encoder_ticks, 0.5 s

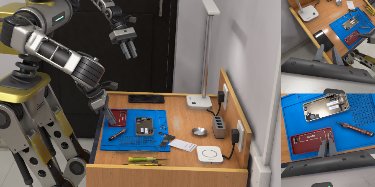R joints 74 16 -122 121 -153 78 111, 328 -21 20, 48 11 -87, 22 -98 0, 9. L joints 44 111 -66 143 -98 27 2, 319 294 190, 50 -36 -79, -57 -82 0, 28. Torso joints 389. Base. Camera 797 -1607 825, -20 90 -38, 97 23 3
2890,2234,660,3422,302,2936,3316,9,2546,3316,1292,3672,931,2361,2072,28,389,0,0,2048

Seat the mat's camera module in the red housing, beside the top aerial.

2896,2236,667,3440,309,2950,3317,11,2546,3317,1292,3672,931,2361,2071,28,388,0,0,2048
